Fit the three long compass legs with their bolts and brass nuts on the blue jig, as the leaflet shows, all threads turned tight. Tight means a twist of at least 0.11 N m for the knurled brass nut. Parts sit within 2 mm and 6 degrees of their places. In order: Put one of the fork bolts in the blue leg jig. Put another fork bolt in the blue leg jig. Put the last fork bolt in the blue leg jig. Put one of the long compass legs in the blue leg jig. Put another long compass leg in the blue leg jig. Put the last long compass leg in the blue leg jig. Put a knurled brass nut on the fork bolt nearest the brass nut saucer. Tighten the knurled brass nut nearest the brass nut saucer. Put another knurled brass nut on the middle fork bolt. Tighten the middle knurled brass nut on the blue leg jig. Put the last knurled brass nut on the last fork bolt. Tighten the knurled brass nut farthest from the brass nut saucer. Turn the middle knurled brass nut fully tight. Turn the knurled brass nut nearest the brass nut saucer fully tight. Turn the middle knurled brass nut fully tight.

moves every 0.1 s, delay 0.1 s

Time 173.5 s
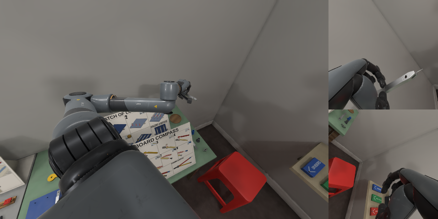C547 R659602207544590506503492600011t518527608i526565609m506544574r487540566e570581132 L532600374522592534456540420000t517467608i525445609m506455563r486457556e420573324 E545547

R500500501 L499499500 B500500536
L498500501 B500500549
R499499502 B500500559
R499499502 L498500501 B500500567
B500500572
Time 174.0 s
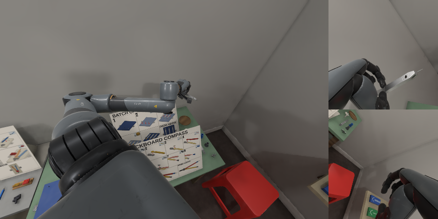C547 R659602208543590506503492600011t518527608i526565609m506544574r487540566e570581131 L532600375522592534456540420000t517467608i525445609m506455563r486457556e420573324 E545547

B500500575
B500500575
B500500572
B500500566
B500500557
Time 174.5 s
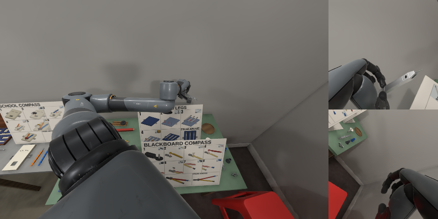C547 R659602208543590506503492600011t518527608i526565609m506544574r487540566e572581133 L532600375522592534456540420000t517467608i525445609m506455563r486457556e418572322 E545547

B500500546
B500500533
R500500498 L501499499 B500500519
hold
R500500498 L502499499
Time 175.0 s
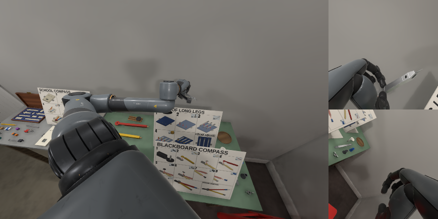C547 R659602208544590506503492600011t518527608i526565609m506544574r487540566e570581131 L532600374522592534456540420000t517467608i525445609m506455563r486457556e420572324 E545547

hold
R500500499
hold
R500500500
hold
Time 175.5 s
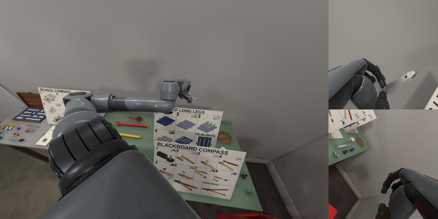C547 R659602207544590506503492600011t518527608i526565609m506544574r487540566e570581131 L532599374522592534456540420000t517467608i525445609m506455563r486457556e421573324 E545547

hold
L490500500500501501500
L477502501500502503500
L464503501500504505500
L456504501501505506500t501492497i499510493
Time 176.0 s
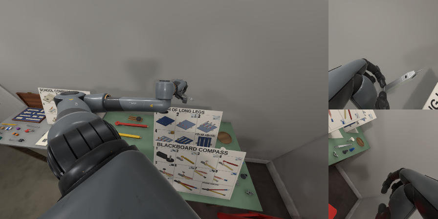C547 R659602207543590506503492600011t518527608i526565609m506544574r487540566e569581131 L523600375519592533452538421000t517467608i525445609m506455563r486457556e413567318 E545547

L451506501501506507500
L448509500501507508500
L447511499501508508500
L447512498501508509500
L448513496500508509500
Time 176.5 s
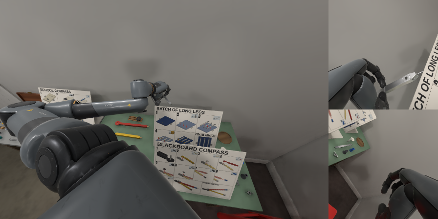C547 R659602207543590506503492600011t518527608i526565609m506544574r487540566e570581131 L498605375512594533438533429000t516467608i525446609m506455563r486457556e400563300 E545547

L449515493500507509500e485491458
L450518490500507509500e489497458
L451520488499507509500e492499459
L452521485499507508500e496507457
L453522483499507508500e501518456
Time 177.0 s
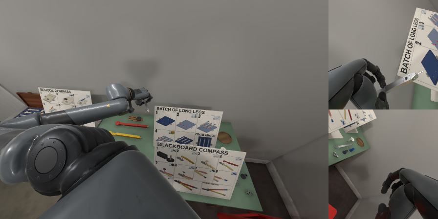C547 R659602207544590506503492600011t518527608i526565609m506544574r487540566e570581131 L468615369501595532424521439000t516467608i525446609m506455563r486457556e392559272 E545547

L454523481498507508500e505523456
L456523479497507507500e508522459
L457523478497506506500e511520463
L457524477497506506500e512517465
L457525477497506505500e513515469
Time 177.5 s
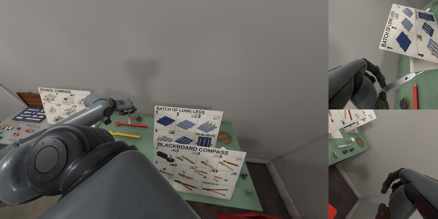C547 R659602207544590506503492600011t518527608i526565609m506544574r487540566e570581131 L446626359494595530416512447000t516467608i525446609m506455563r486457556e395568254 E545547

L457524476497506505500t503491497e514515473
L457524475497505504500e518520475
L457523475497505503500e522526477
L458523474497506503500e525529482
L459524473497506502500e526530487
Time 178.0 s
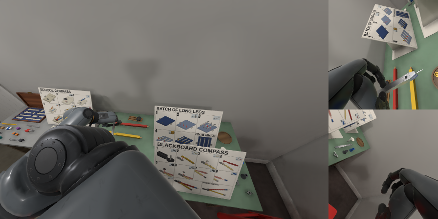C547 R659602207544590506503492600011t518527608i526565609m506544574r487540566e570581131 L421641344491596527410503457000t516467608i525446609m506455563r486457556e408582236 E545547

L460526472498506500500e524528492
L462527471498507499500e514516496
L463529469499508498500e505505499
L465530468500508497500
L468533468500509495500
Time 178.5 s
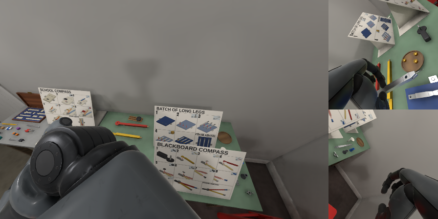C547 R659602207544590506503492600011t518527608i526565609m506544574r487540566e570581131 L401656327497596527405506469000t516467608i525446609m506455563r486457556e415590234 E545547

L472535470501509495500
L478536475502508495500
L484534481501506496500
L491528489500503498500
L496520495500502499500
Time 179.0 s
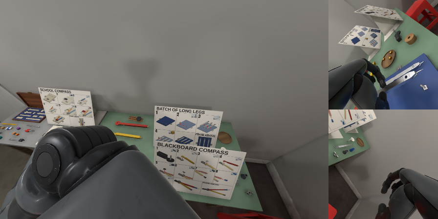C547 R659602207544590506503492600011t518527608i526565609m506544574r487540566e570581131 L391674316509595529403515481000t516467608i525446609m506455563r486457556e414594241 E545547

L499510498
L500503499
hold
hold
L501502502499499501500
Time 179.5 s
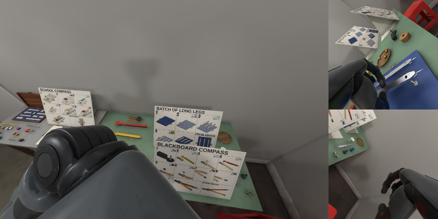C547 R659602207544590506503492600011t518527608i526565609m506544574r487540566e570581131 L390677315510595529403516482000t516467608i525446609m506455563r486457556e413595243 E545547

L502505503
L502507503499500500500
L502506503499500500500
L501503502
hold
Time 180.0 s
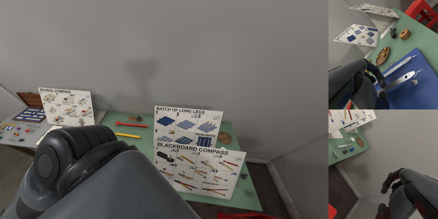C547 R659602207544590506503492600011t518527608i526565609m506544574r487540566e570581131 L391680316509596528403515481000t516467608i525446609m506455563r486457556e414596245 E545547

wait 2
L500500500
L500501500500501500500
L500502500
L500502500
L501503499
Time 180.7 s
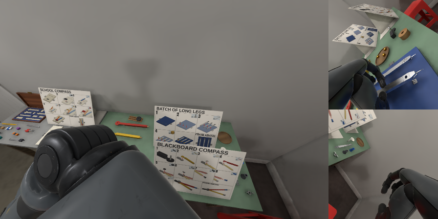C547 R659602207544590506503492600011t518527608i526565609m506544574r487540566e570581131 L391680316509596528403515482000t516467608i525446609m506455563r486457556e414596245 E545547

L501504499
L500504500
L500503501
L500503500
L500503499
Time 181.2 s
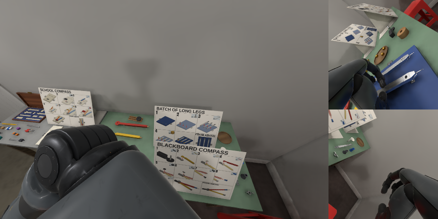C547 R659602207544590506503492600011t518527608i526565609m506544574r487540566e570581131 L392682317509596528403515482000t516467608i525446609m506455563r486457556e414597246 E545547

L500503499
L500502500
L500502500
hold
hold
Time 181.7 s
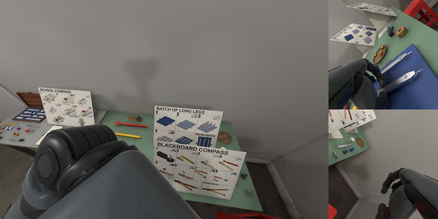C547 R659602207544590506503492600011t518527608i526565609m506544574r487540566e570581131 L391684316509596528403515482000t516467608i525446609m506455563r486457556e414597247 E545547

L500500500
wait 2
Lt502493497i499507495
Lt501498499i500503498
Lt500501500i500499500
Lt500501500i500499500
Lt500502500i500498500
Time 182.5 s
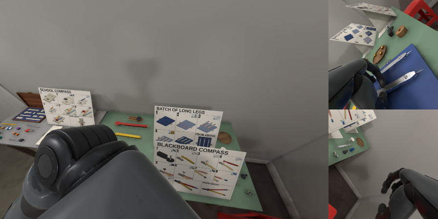C547 R659602207544590506503492600011t518527608i526565609m506544574r487540566e570581131 L392684316509596528403515482002t516468608i525444609m506455563r486457556e414597247 E545547

Lt500503500i500498500
Lt500506500i501493499m500500502r500501502
Lt501506500i501491500m500501506r500501505
Lt501502500m500500506r500501505
Lm500500506r500501505
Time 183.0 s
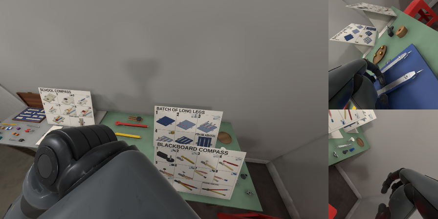C547 R659602207544590506503492600011t518527608i526565609m506544574r487540566e570581131 L391684316509596528403515482011t517474608i526436609m506456567r487458559e414597247 E545547

L500500500m500500505r500501505
L500495500m500501505r500501505
L500489500
L500483501
L501479504500500502500
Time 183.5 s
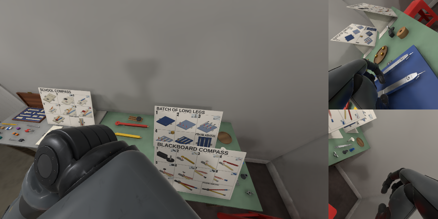C547 R659602207544590506503492600011t518527608i526565609m506544574r487540566e570581131 L392681316509596527403514482011t517473608i526434609m506456574r487460566e414596245 E545547

L504473512500502506500
L506468521499504509500
L509465530498506512500e497497500
L511464535498507513500e496499507
L512462537499507512500e492497512
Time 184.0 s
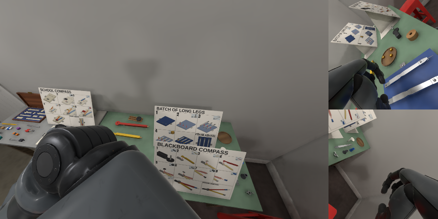C547 R659602207544590506503492600011t518527608i526565609m506544574r487540566e570581132 L393667325498597526401501487011t517473608i526434609m506456575r487460566e412593242 E545547

L512461536500507511500e494502517
L512461534500508509500e493503521
L512461533500508506500
L513461533501509505500
L514462533501510504500
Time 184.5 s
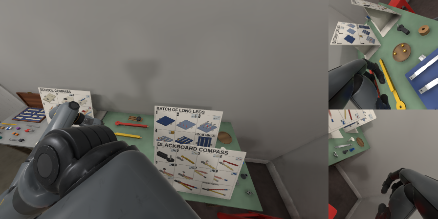C547 R659602207544590506503492600011t518527608i526565609m506544574r487540566e570581131 L399645344484595526401483501011t517473608i526434609m506456575r487460566e408592251 E545547

L515461533501510503500
L515461533501510502500
L514461532500510502500
L514460532500509501500e489479537
L514460531501509501500e491477537
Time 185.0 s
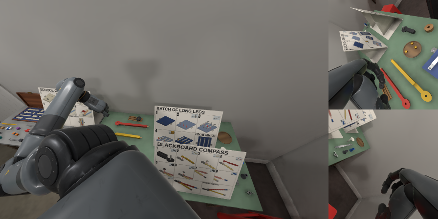C547 R659602207544590506503492600011t518527608i526565609m506544574r487540566e570581131 L408622363484594531405477521011t517473608i526434609m506456575r487460566e400583273 E545547

L514460530501509502500
L512463527500508503500
L510467523500507503500
L508475517500505503500
L506484512500503502500
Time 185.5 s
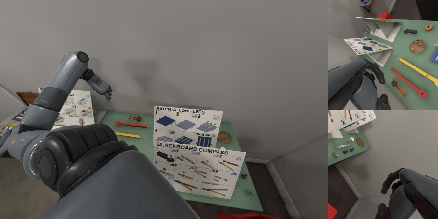C547 R659602207544590506503492600011t518527608i526565609m506544574r487540566e570581131 L414602378484593533410472535011t517473608i526434609m506456575r487460566e399573291 E545547

L502492505500502501500
L500497501
hold
hold
B497500498
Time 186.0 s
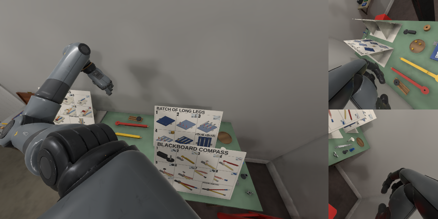C547 R659602207544590506503492600011t518527608i526565609m506544574r487540566e570581131 L415599380484593534412471537011t517473608i526434609m506456575r487460566e399572293 E545547

B489500491
B476500482
B464501472
R496498494 L497498496 B454502464
R496498494 B445502458
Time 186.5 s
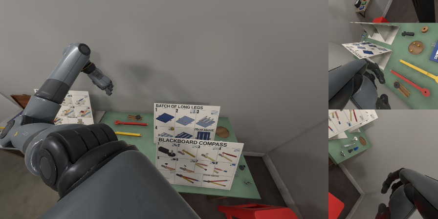C547 R659602207543590505503492600011t518527608i526565609m506544574r487540566e569581131 L415599380484593534412471537011t517473608i526434609m506456575r487460566e398571292 E545547

B439502456
B436503454
B436503451
B437503454
B442502459
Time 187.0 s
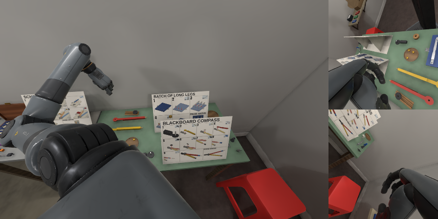C547 R659602207544590506503492600011t518527608i526565609m506544574r487540566e573581135 L415599380484593534412471537011t517473608i526434609m506456575r487460566e400571294 E545547

B449502464
B458501470
B469501478
R502501504 B482501487
L501501502 B494500493
